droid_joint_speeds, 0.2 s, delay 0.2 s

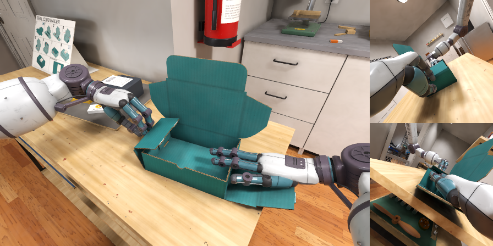R joints 46 35 -29 72 108 -83 -90, 637 -205 -23, -9 48 -87, -6 87 48, 35, tips 72 128 92, 38 177 119, 6 190 125. L joints 38 36 -23 93 109 -69 -77, 620 122 73, 5 -60 -80, -5 80 -60, 12, tips 21 -42 153, 30 -74 155, 6 -73 154. Torso joints 501. Base. Camera 298 -212 441, 68 39 -62, 47 -88 -3

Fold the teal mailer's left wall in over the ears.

[0.00, 0.00, 0.00, 0.00, 0.00, 0.00, 0.00, 0.83, 0.000, 0.000, 0.000, 0.000, 0.000, 0.000, 0.000, 0.000, 0.000, 0.01, -0.06, 0.00, 0.01, 0.00, 0.03, -0.01, 0.89, 0.000, 0.000, 0.000, 0.000, 0.000, 0.000, 0.000, 0.000, 0.000, 0.000, 0.000, 0.000, 0.00]
